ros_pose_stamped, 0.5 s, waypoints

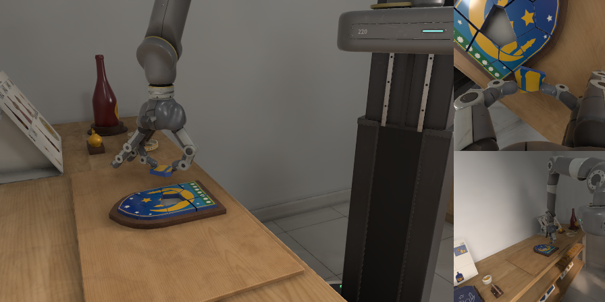R 380 -414 65, 1 -2 -100, 44 -90 2, 40, tips 0 -33 158, 30 119 162, 0 31 160, -30 115 165. Camera 904 282 387, -70 -64 -31, -68 74 -1
pose: {position: {x: 0.3795, y: -0.4141, z: 0.0649}, orientation: {x: 0.974, y: 0.228, z: 0.005, w: 0.011}}
gripper: {position: 0.0401}
thumb: {thumb_x: 0.0000, thumb_y: -0.0327, thumb_z: 0.1581}
index: {index_x: 0.0303, index_y: 0.1189, index_z: 0.1621}
middle: {middle_x: 0.0000, middle_y: 0.0307, middle_z: 0.1603}
ring: {ring_x: -0.0303, ring_y: 0.1154, ring_z: 0.1649}

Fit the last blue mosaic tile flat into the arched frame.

pose: {position: {x: 0.4232, y: -0.3296, z: 0.0623}, orientation: {x: 0.987, y: -0.161, z: -0.002, w: 0.011}}
gripper: {position: 0.0253}
thumb: {thumb_x: 0.0000, thumb_y: -0.0258, thumb_z: 0.1553}
index: {index_x: 0.0303, index_y: 0.1199, index_z: 0.1615}
middle: {middle_x: 0.0000, middle_y: 0.0216, middle_z: 0.1573}
ring: {ring_x: -0.0303, ring_y: 0.1207, ring_z: 0.1605}
